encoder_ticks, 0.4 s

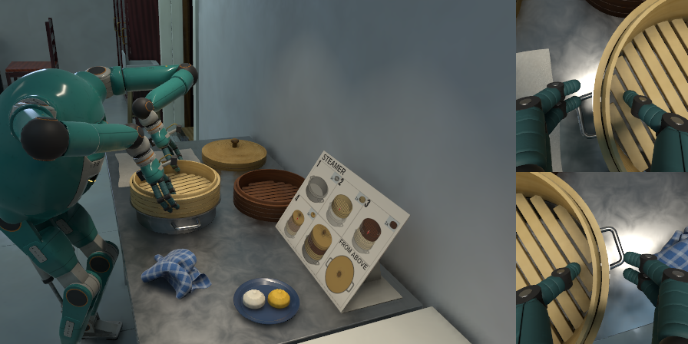R joints 106 86 -89 140 -120 65 -11, 450 -210 130, 47 8 -88, 16 -99 0, 53, tips 0 -35 145, 12 34 147, -12 34 146. L joints 111 45 -84 135 -115 95 35, 403 62 128, 46 8 -89, 17 -99 0, 52, tips 0 35 145, 12 -34 146, -12 -34 146. Torso joints 416. Base. Camera 728 -1331 764, -2 91 -42, 100 5 6
3252,3024,1037,3645,683,2791,1921,53,0,-35,145,12,34,147,-12,34,146,3316,2565,1087,3584,737,3129,2443,52,0,35,145,12,-34,146,-12,-34,146,416,0,0,2048

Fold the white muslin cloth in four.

3290,3045,1066,3648,756,2809,1892,37,0,-29,144,12,29,146,-12,29,146,3347,2582,1127,3588,793,3141,2431,37,0,28,144,12,-29,146,-12,-29,146,416,0,0,2048
